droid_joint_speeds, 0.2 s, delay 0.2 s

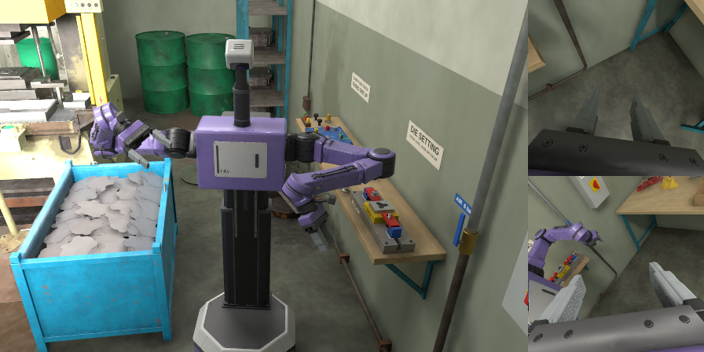R joints 137 102 84 129 118 83 -31, 355 -241 415, 36 82 -44, 80 -51 -31, 94. L joints 98 65 82 130 11 136 70, 445 309 158, 29 50 -82, 87 -50 0, 45. Torso joints 789. Base. Camera 1612 155 1018, -88 -4 -47, -5 100 1

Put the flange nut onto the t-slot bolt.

[0.01, 0.01, 0.01, 0.01, 0.00, 0.01, 0.01, 0.00, 0.01, 0.01, 0.00, 0.01, 0.00, 0.01, 0.00, 0.52, 0.000, -0.148, 0.000, -0.01]
